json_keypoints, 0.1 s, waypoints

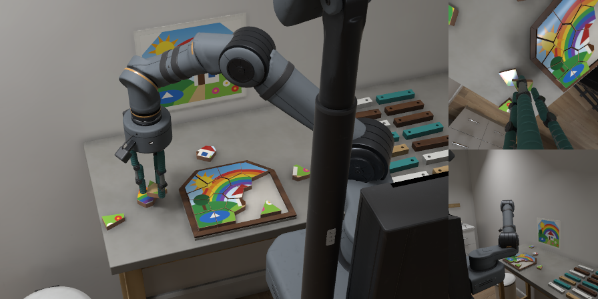R 464 346 844, 1 0 -100, -7 -100 0, 36. Base. Camera -728 488 1947, 74 -19 -64, -27 -96 -2
{"arm": {"points": [463.0, 345.9, 964.2, 465.7, 374.3, 844.4, 461.6, 318.2, 844.1]}, "base": [0.0, 0.0, 0.000]}

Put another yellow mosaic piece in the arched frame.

{"arm": {"points": [447.5, 316.5, 964.7, 451.7, 325.3, 844.7, 443.1, 307.3, 844.7]}, "base": [0.5, -0.1, 0.000]}
